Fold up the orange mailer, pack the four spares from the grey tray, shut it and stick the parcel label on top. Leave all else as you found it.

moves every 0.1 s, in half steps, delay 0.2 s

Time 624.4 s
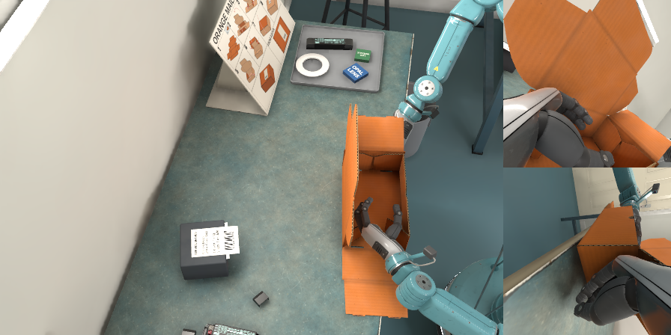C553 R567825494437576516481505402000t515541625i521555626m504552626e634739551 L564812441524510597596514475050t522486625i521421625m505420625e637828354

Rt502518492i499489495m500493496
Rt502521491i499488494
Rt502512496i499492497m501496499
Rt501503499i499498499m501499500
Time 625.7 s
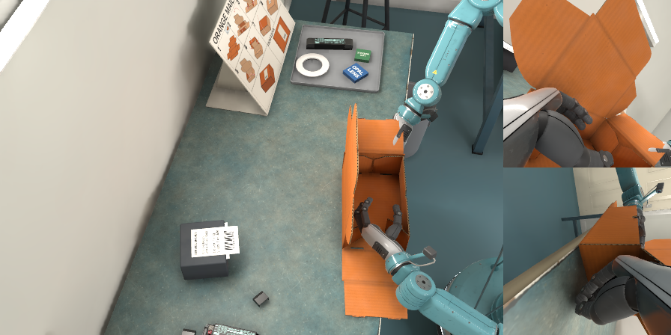C553 R566829494437576516481505402000t515543624i521553625m504550625e634742552 L564812441524509597596514475050t521485625i521421625m505420625e637828354

R498518492
R498520492
R499520494t500499500i501504501m500503500
R499522494t500497500
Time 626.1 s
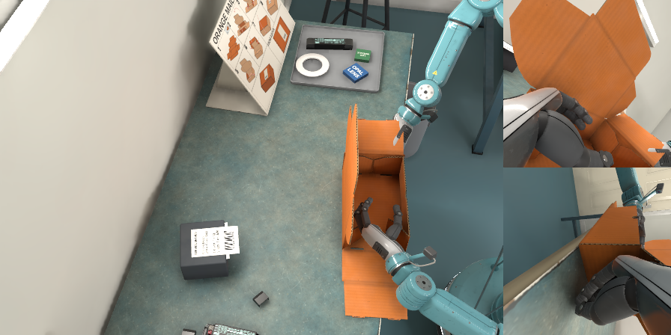C553 R566829494436576515482504402000t514542624i521551624m504550625e634743552 L564812441524509597596514474050t521485625i521421625m505420625e637828354

Rt500490500i501511502m500509501
Rt501485500i501517502m500515501
Rt501487500i501520502m500514500
Ri501524503m500515500
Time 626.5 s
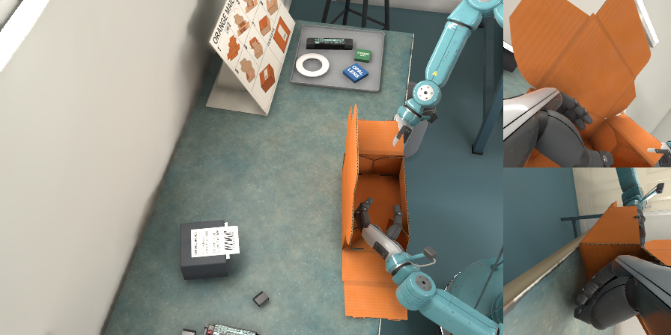C553 R566829493436576515481504402002t514536624i521551623m504554625e634743552 L564812441524509597596514474050t521485625i521421625m505420625e637828354

Ri501525504m500518501
R502516491i501526505m500518502
Ri501525505m500517502
Rt500501500i501525504m499513501
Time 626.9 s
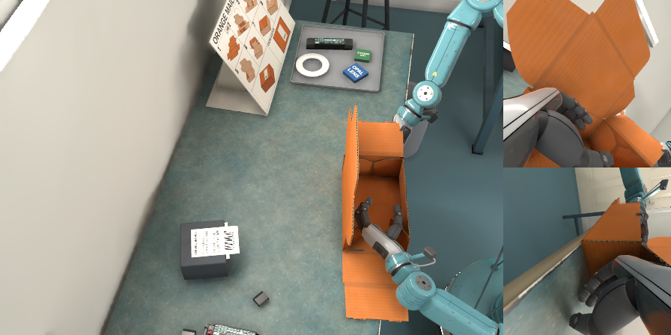C553 R566830495437575518480506402020t515525624i520558621m505564623e633742551 L564813441524509597596514474050t521486625i521421625m505420625e637828354

Ri502525504
Ri502524504m499502500 Lt499501500
Rm500499501
Ri502522504m500496501
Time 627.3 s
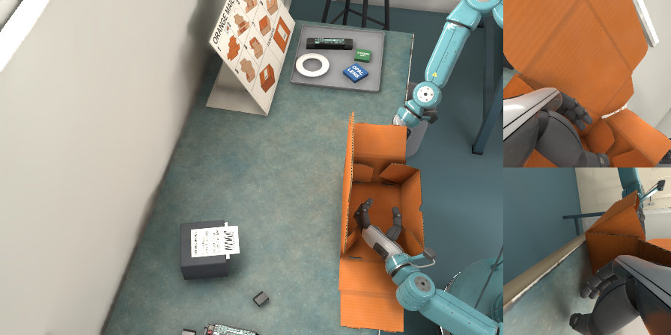C553 R566829493437575518480506402031t515526624i519566623m504578625e632742551 L565814442525508597596514474049t515485624i521421625m504420625e638828355

Ri504520503m500492500
Ri505518502m500492499 Lt500501500
Ri506517502m500494500 L496502501
Ri506516502 L496504501
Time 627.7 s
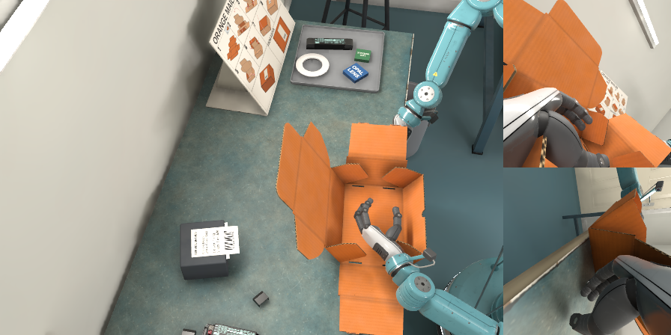C553 R566829493436575518480506402030t515526624i519571626m504572626e633742551 L565814442525507597596514475050t515485625i521421625m504420625e638829356

Ri505515502
Ri505515501
Ri506515501
Ri506514501
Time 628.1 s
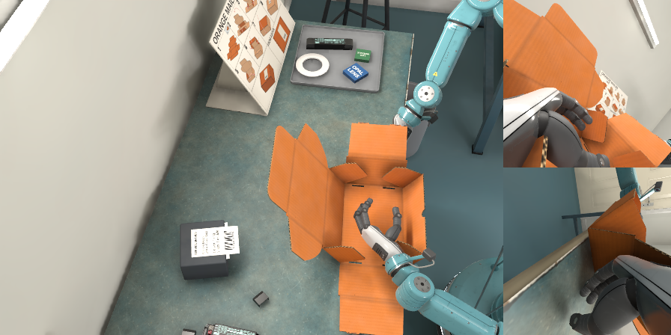C553 R566828493436575517480506402028t515526624i520570626m504568626e633742551 L565814442525507597596514475050t515486625i521421625m504420625e638829356

R504504499t500497501i506517501m500502500
R506470499i506517501
R509438496t500498500i505513500 L498500500
R515416494i498493499
R521414495i496486499e538430495
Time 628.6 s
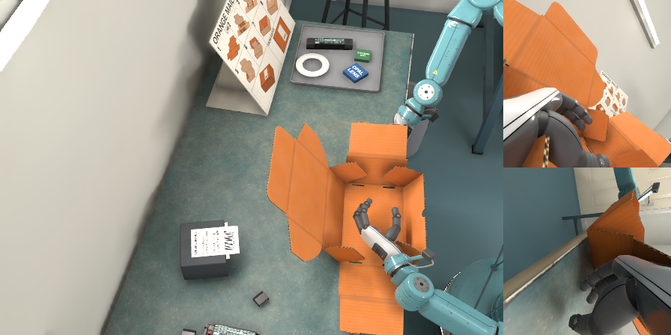C553 R566826493438576517480506402037t515524625i525583627m504569626e633738550 L564815442525507597596513475050t515486625i521421625m504420625e638829356

R522416497i496487499e546442502
R516434496i498493499e537458502
R508470498
R500494500
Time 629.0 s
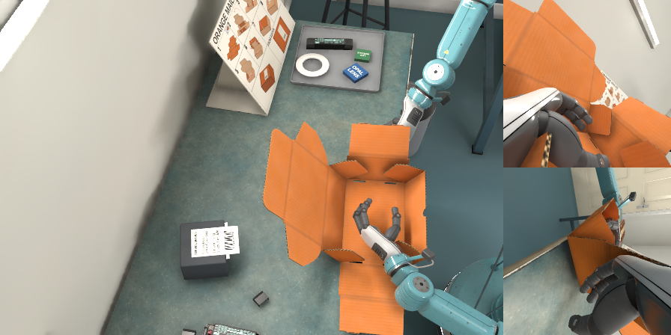C553 R570808492438576518480507402033t515524624i522573626m504570626e641723549 L564814442525507597596514474050t515486625i521421625m504420625e638828356

hold
Rm500501499
hold
hold
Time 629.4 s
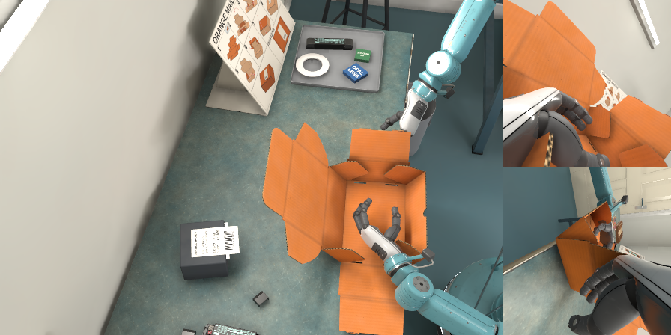C553 R571804492438576518481507402032t515524624i521571625m504570626e643720549 L564815442525507597596513474050t515486625i521421625m504420625e638828356

Rm501500500 L502500500
hold
hold
hold
R502498518e516508517 L496488501
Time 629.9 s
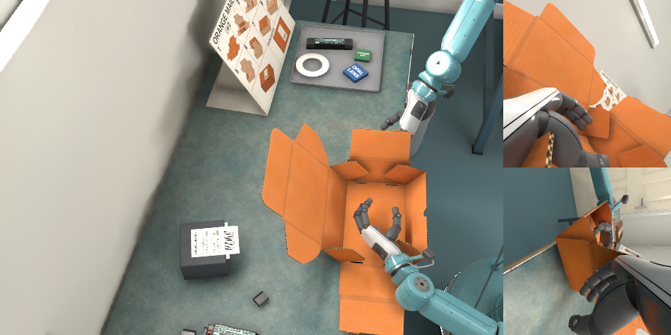C553 R571804492438576518481507402032t515524624i521571625m505570625e643721549 L565814442525507597596513474050t515486625i521421625m504420625e638828356

R505494538e535518535 L490472502
R514484552m499500501e554524545 L490454502
R528476557e571530551 L494444501
R540466558e588536553 L498438500
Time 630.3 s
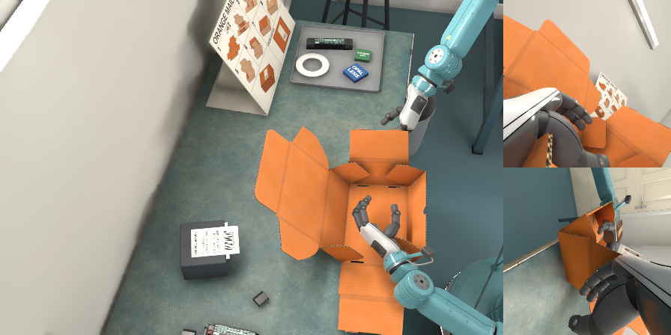C553 R572803497438576518480507402032t515524624i521571625m505570625e647722552 L563810442525507597596513474050t515486625i521421625m504420625e637828356

R549458559500500500500e601550553 L498438500
R552456558e604574550 L498438500
R549460552e593584540 L498442500
R530474534 L498464500
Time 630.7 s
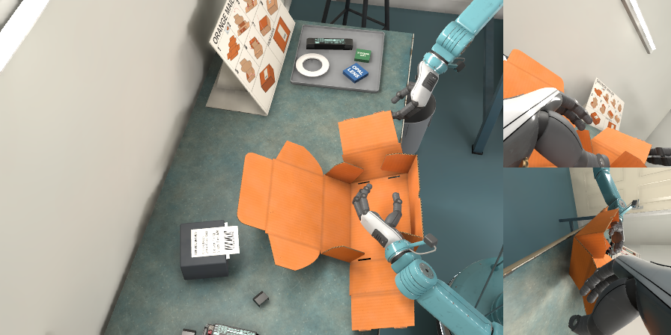C553 R581795510438576518480506402032t515524624i521571625m504571626e665730564 L562797442525507597596513475050t515486625i521421625m504420625e631825353

R511492514 L498486500
hold
hold
hold
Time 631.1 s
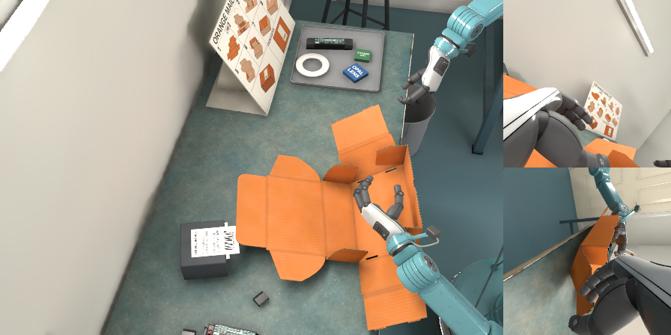C553 R586790515438576518480507402032t515524624i521571625m504571626e678742569 L562791442525507597596513475050t515486625i521421625m504420625e627823352

hold
R500500500
hold
R500498500
hold
R500500500
hold
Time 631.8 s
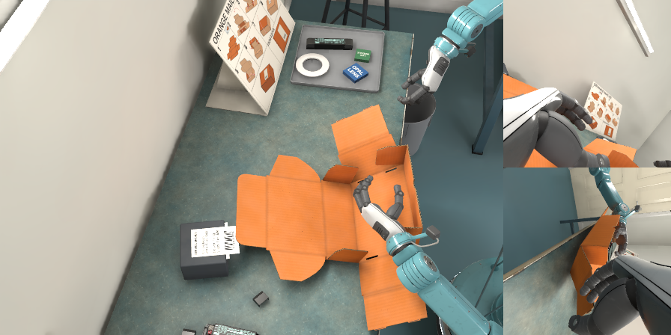C553 R586790516438576518480507402032t515524624i521571625m504571626e678742569 L562791442525507597596513475050t515486625i521421625m504420625e627823352

R499498488495508495500
R496490466485522487500e472484494
R492486448477532483500e457482492
R491486445475536481500e450484489
R491484445473536482500e449480485
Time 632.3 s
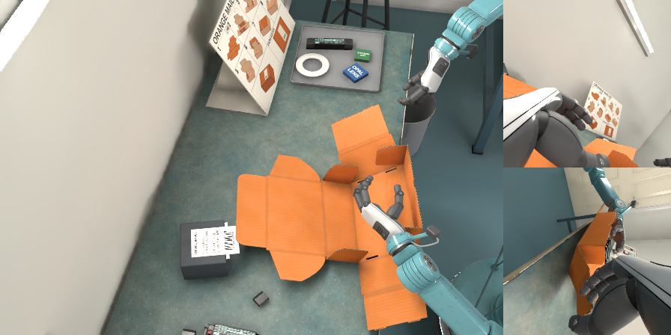C553 R586789513443580519473503404032t515524624i521571625m504571626e676740569 L562791442525507597596513475050t515486625i521421625m504420625e627823352

R492484446473536482500
R492486446473538482500
R492486446473538480500
R492486446473536480500
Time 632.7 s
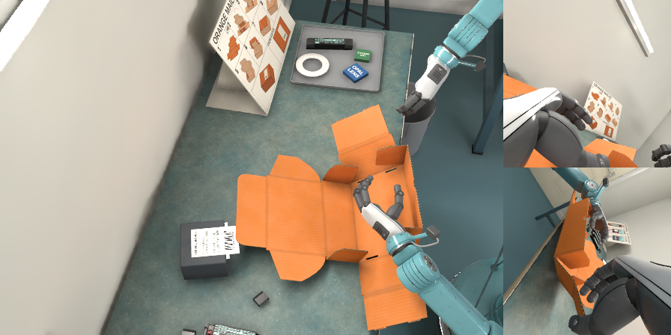C553 R585786501459590516449492415032t515524624i521571625m504571626e665735566 L562791442525507597596514475050t515486625i521421625m504420625e627823352

R490488449473536482500
R490488449473536482500
R492486448473536482500
R492486448475538479500e462472468
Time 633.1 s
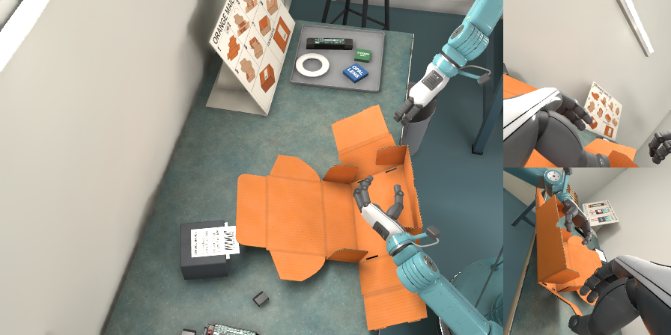C553 R584784489476597507426486434032t515524624i521571625m504571626e655729560 L562791442525507597596513475050t515486625i521421625m504420625e627823352

R493488450475538479500e463472463
R492488448475536481500e465476465
R493488450473536482500
R493488450473536482500
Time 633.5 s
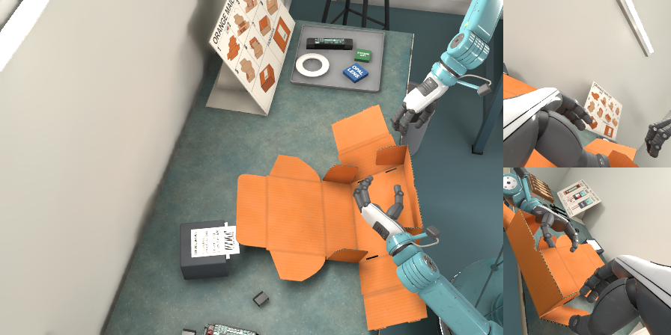C553 R582781478491599493409489460032t515524624i521571625m504571626e646724553 L562791442525507597596513475050t515486625i521421625m504420625e627823352

R493490450475536481500
R495508454477534483500
R496536464480528486500
R499540478486518491500
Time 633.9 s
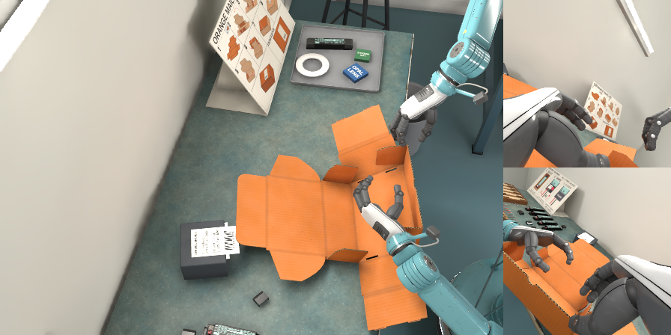C553 R581779466500597475401497487032t515524624i521571625m504571626e639721546 L562791442525507597596513475050t515486625i521421625m504420625e627823352

R500524490
hold
hold
hold
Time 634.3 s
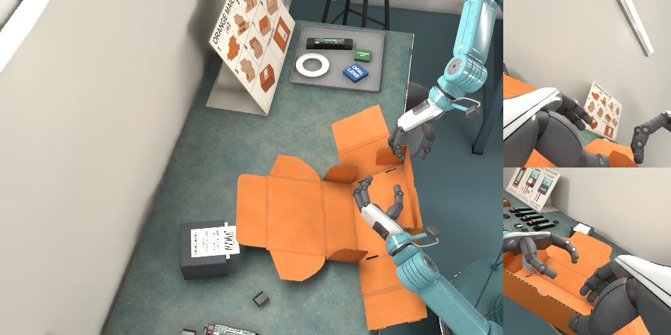C553 R581785460503594465400504501032t515524624i521571625m504571626e634723542 L562791442525507597596513475050t515486625i521421625m504420625e627823352

R502522501t500501500i500499500m500498499e495504497
R502542500t501506499i500496499m500497499e489510496
R502548500t500502500i500498500e485518497
R502542500t500504500i500496500m500495500e485522499
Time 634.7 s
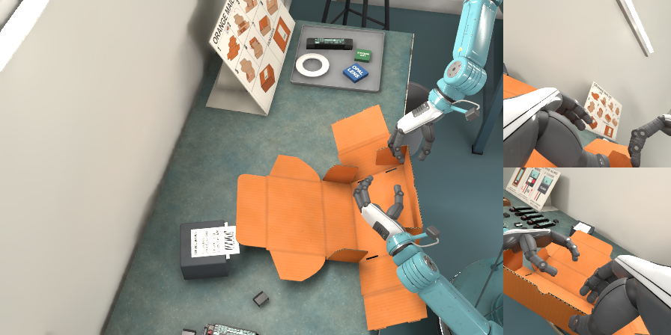C553 R581788460503594465400503501031t515524624i521570625m504569625e633723542 L562791442525507597596514475050t515486625i521421625m504420625e627823352

R502524500e492514500
R500508500t500503500i500496500m500496500e496508501
Ri500499500m500499500
Rt501511497i499493498m500496499
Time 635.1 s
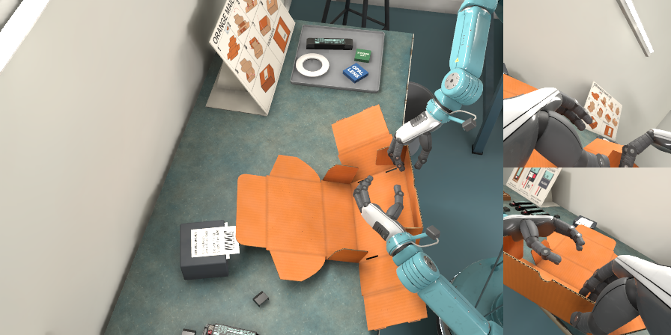C553 R581795460503594465400504501021t515529624i521566625m504564625e630727542 L562791442525507597596513475050t515486625i521421625m504420625e627823352

Rt500501500i500498500m500498500
Rt500501501i500497501m500496501
Rt499499502m500496501
Rt500502501i500496500m500495500
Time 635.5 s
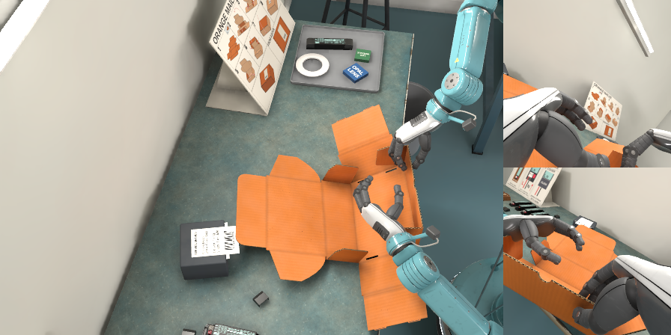C553 R581795460503594465400503501013t516534623i521562625m504561625e630727542 L562791442525507597596513475050t515486625i521421625m504420625e627823352

Rt500505500i500494500m500494500
Rt500506500i500494500m500494500
Rt500506500i500494500m500494500
Rt500505500i500494500
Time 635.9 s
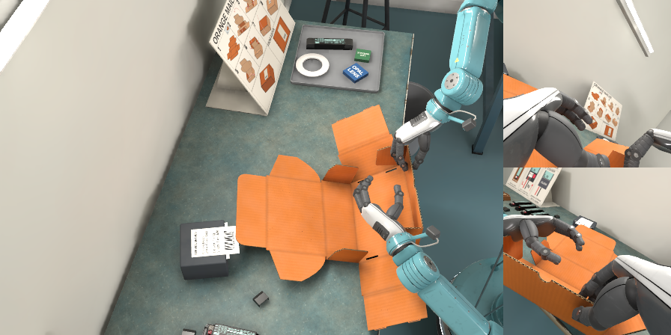C553 R581795460503594465400503501005t515536625i521557626m504555626e630727542 L562791442525507597596513475050t515486625i521421625m504420625e627823352

Rt501510496i499494497m501496497
Rt502522490i499487493m501493495
Rt504532483i498481489m501489493
R502502500
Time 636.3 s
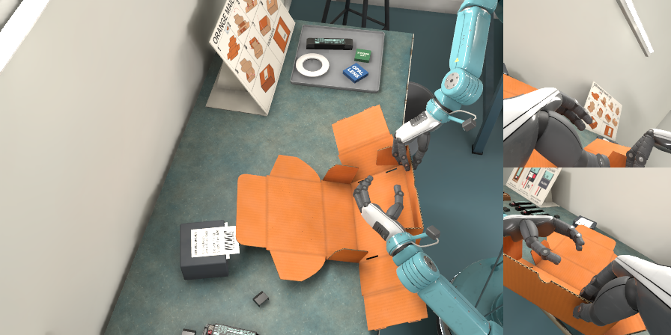C553 R581795460503594465400503501000t515539625i521552625m504552626e630727542 L562791442525507597596513475050t515486625i521421625m504420625e627823352

R506510501t504530485m501488494
R512518499500500502500
R516526500
R518530500500500502500
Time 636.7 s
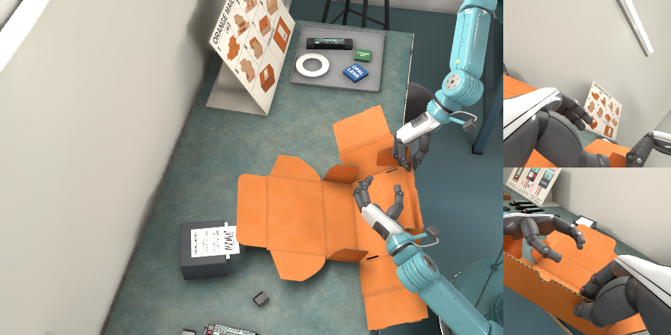C553 R582796460503594465400503501000t516540624i522552625m506552625e630728542 L562791442525507597596513475050t515486625i521421625m504420625e627823352

R518536500500500502500
R516540500
R514542499500500502500e488528501
R512542499501500504500e488526501
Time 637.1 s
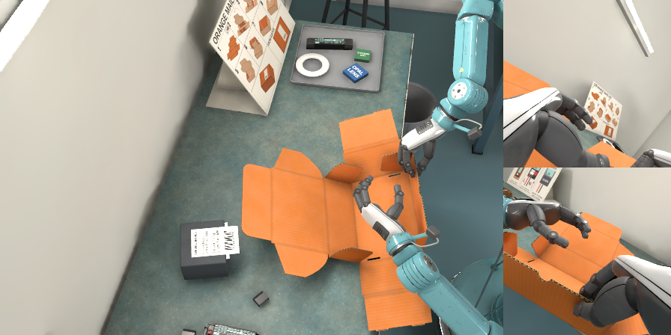C553 R586803460501594466400502501000t517540624i522552625m508552625e629732543 L562791442525507597596513475050t515486625i521421625m504420625e627823352

R510540500
R508536500499500502500
R506532499499500502500i497482491m497488493
R502526500
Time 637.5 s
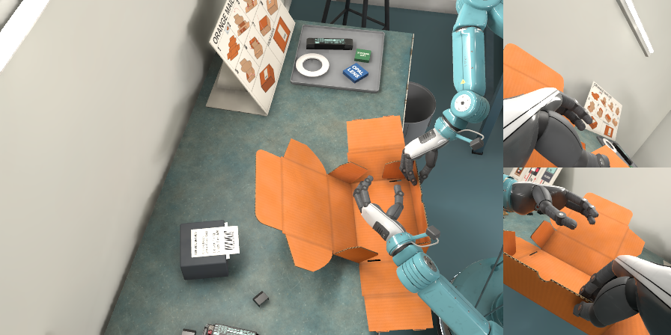C553 R588811460499594466400499501000t517540624i522552625m508552625e626739543 L562791442525507597596513475050t515486625i521421625m504420625e627823352

R500516500
Rt505530484m503489494
R500502502500500500500
hold
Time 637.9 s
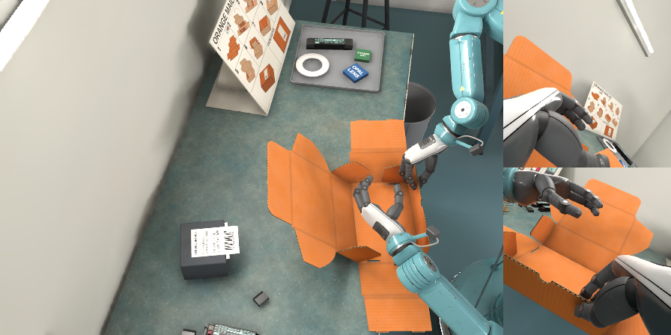C553 R589816460498594466400498500000t515540624i521551624m502552625e625744544 L562791442525507597596514475050t515486625i521421625m504420625e627823352

hold
R503500503500504500500
R504500507500506500500
R505500513500508500500t504530485m498488493
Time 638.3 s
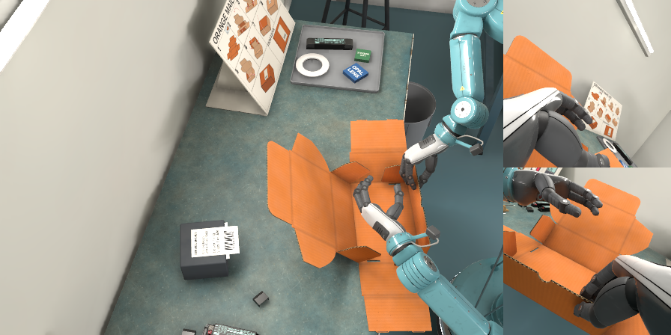C553 R589816460498594466400498501000t516540624i521552625m507552625e625744544 L562791442525507597596514475050t515486625i521421625m504420625e627823352

R504500518500510500500
R506502519500512500500e505496505
R507502521500514498500t506530485i499483492m503489495e508496506 L497502497t500503500i500497500m500497500
R507502521501514498500 L486514485499498496500t500509500i500491500m500492500
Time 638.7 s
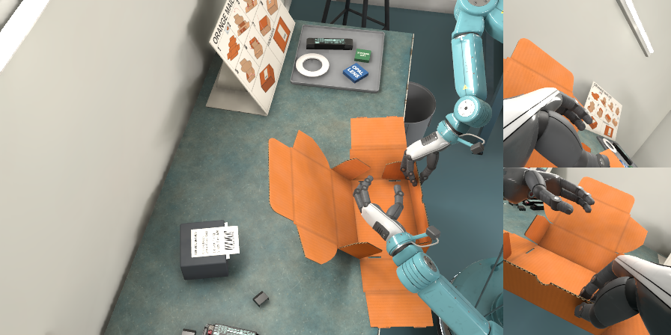C553 R590816463495594466400497507000t514540624i521551624m501553625e626745545 L562791442525507597596513475050t515486625i521421625m504420625e627823352

R507502521502514500500 L475526471499498494500t500514500i500486500m500487500
R506502519500512500500m502488493 L470538466498498492500t500516500i500486500m500484500
R504502518500512498500 L470542470498498492500t500516499i500484500m500483500
R504502516500510498500 L481548482t500517496i500483497m500483498
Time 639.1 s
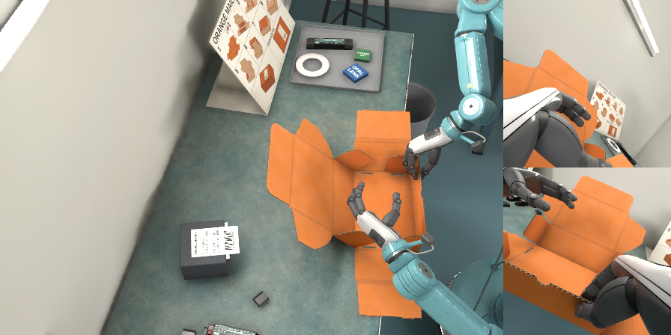C553 R591816467492594467401498516000t514540624i519551625m503553626e628745547 L558794438524507597596511476073t515497625i521409625m504410625e627823351

R503502512500508500500 L492550492t500517493i500483493m500483494
L498534499t500516491i500487492m500487493
Lt499517490i500480486m500484489
L500502500t499513490i500486489
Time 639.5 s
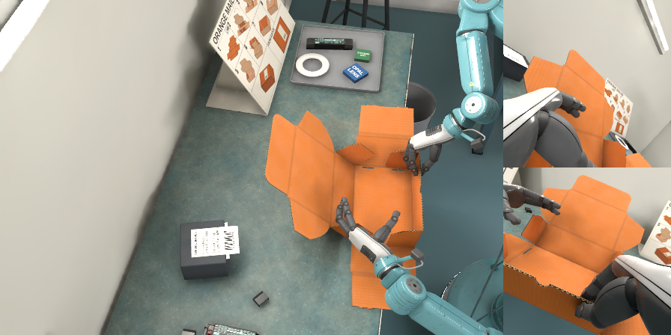C553 R592816470490594467403498523000t514540624i519551625m503553625e629745548 L555804434523507597597508476096t515518620i521388621m504388621e629824351

Lt500508493m500490493
Lt501503496m500495496
R500502502501502498500 Li500499499
R499502502501506498500 L499500506
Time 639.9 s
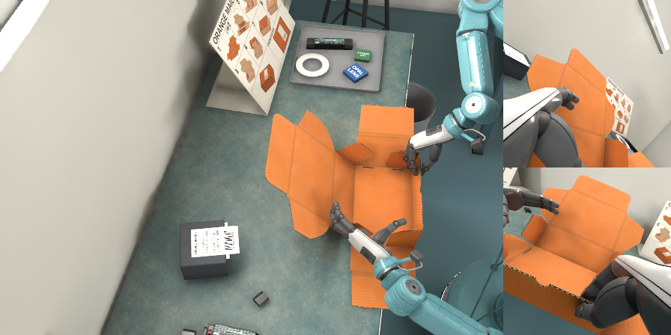C553 R592816470490594467403498523000t514540624i519551625m503553625e629746548 L555805434523507597597508476096t515534609i521373609m504373611e630824351

R498502500500508500500 L498502511
R498502500500510500500 L498502511500498498500
R498502500500510500500 L498502511
R498502500500510500500 L498502511
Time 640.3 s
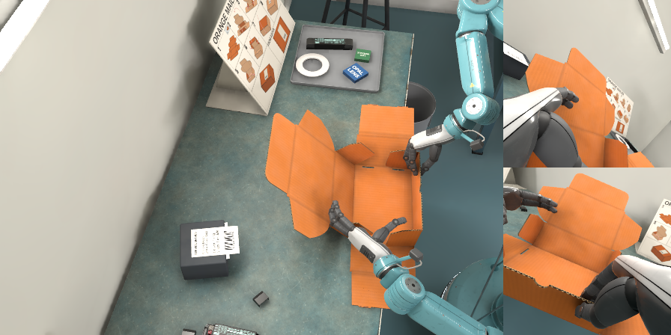C553 R592816470489594467404498526000t514540624i519551624m503553625e628746548 L555805436523507597597508476096t515534608i521372608m504371610e630824352

R498502500500510500500 L498502511
hold
hold
L502502500500498500500
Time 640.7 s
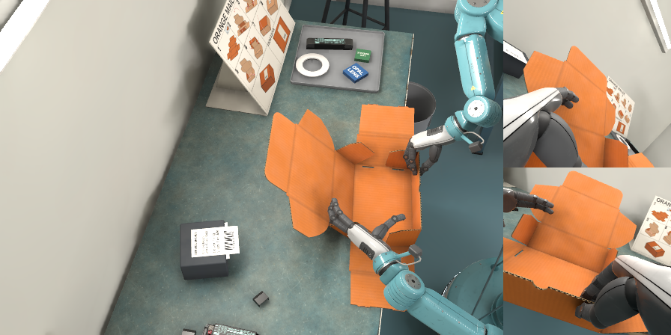C553 R591816471487594468406498533000t513540624i519551624m503554626e627746546 L555806438523507597597507477096t515534608i521372608m504371610e629824353

L515508492500490500500
L528514487500484502500
L524522488500488502500
L511524495500494502500t500498502i500502502m500502502
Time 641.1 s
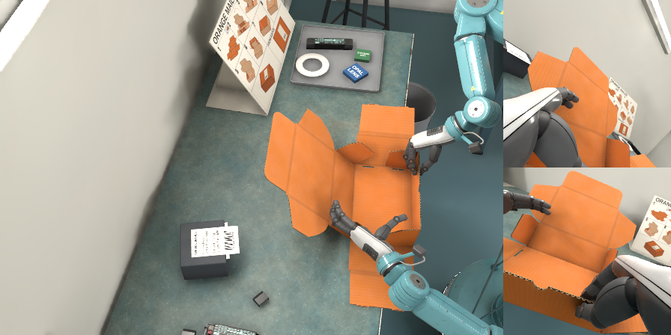C553 R591816471487594468406498533000t513540624i519551624m503554626e626746546 L557807437518507598598507482096t515534608i521372608m504371610e632825352

Ri501484492m502486493 L506518499501498504500i500501501m500501501
L508506500501500504500t500493504i499504502m500503501
L511500502499500504500t499497504i500504504m500505504
L509498502499500504500t499495505i500507506m501500500
